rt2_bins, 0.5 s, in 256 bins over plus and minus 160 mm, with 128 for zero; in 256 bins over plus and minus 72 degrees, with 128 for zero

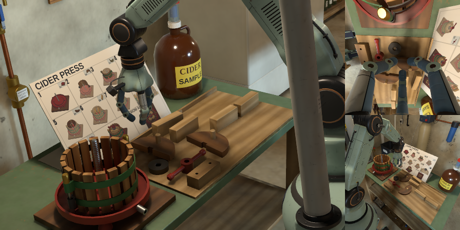R 473 102 176, 0 0 -100, 88 -47 0, 25, tips 0 -21 147, 17 10 147, -18 10 147. Base. Camera -475 1050 865, 58 -67 -46, -78 -62 -8

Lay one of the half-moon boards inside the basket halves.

0 153 65 81 129 128 129 209 128 128 127 128 128 128 128 128 128 128 128 128
